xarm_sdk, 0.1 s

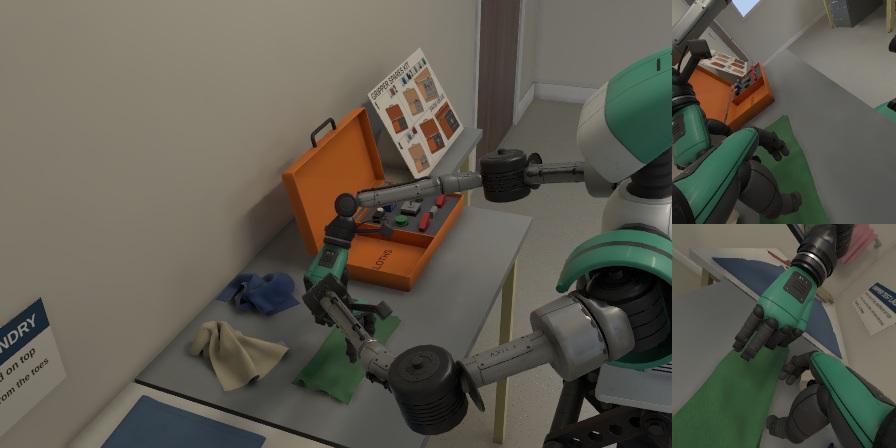R 607 10 870, 0 1 -100, 6 100 1, 51, tips 15 14 124, 23 80 125, 6 81 125, -10 40 66, -22 39 59. L 518 84 862, 0 0 -100, -6 100 0, 52, tips 15 -13 124, 24 -80 125, 7 -80 125, -10 -40 66, -21 -39 60. Base. Camera 9 1129 1838, 39 -76 -51, -90 -43 -6
right.set_servo_cartesian([607.2, 9.8, 869.7, 179.6, -0.2, 176.7])
right.set_gripper_position(455)
right.move_thumb(14.7, 13.9, 124.4)
right.move_index(23.4, 80.0, 125.1)
right.move_middle(6.4, 80.5, 125.4)
right.move_ring(-10.3, 39.9, 66.1)
right.move_little(-21.7, 39.1, 59.5)
left.set_servo_cartesian([518.0, 83.6, 862.1, -179.8, -0.2, -176.8])
left.set_gripper_position(460)
left.move_thumb(14.7, -13.4, 124.5)
left.move_index(23.5, -80.3, 125.4)
left.move_middle(6.6, -80.3, 125.2)
left.move_ring(-9.8, -40.2, 65.8)
left.move_little(-21.1, -39.3, 59.8)
base.move(0.0, 0.0, 0.0)

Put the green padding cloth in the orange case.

right.set_servo_cartesian([604.8, 37.1, 864.5, 179.6, -0.2, 179.2])
right.set_gripper_position(453)
right.move_thumb(14.8, 13.7, 124.4)
right.move_index(23.4, 80.2, 125.1)
right.move_middle(6.4, 80.6, 125.3)
right.move_ring(-10.3, 39.8, 66.1)
right.move_little(-21.5, 39.1, 59.5)
left.set_servo_cartesian([515.5, 63.7, 854.1, -179.5, -0.4, -179.4])
left.set_gripper_position(463)
left.move_thumb(14.8, -13.4, 124.4)
left.move_index(23.5, -80.5, 125.5)
left.move_middle(6.5, -80.4, 125.1)
left.move_ring(-9.9, -40.2, 65.5)
left.move_little(-20.9, -39.6, 60.1)
base.move(0.0, 0.1, 0.0)
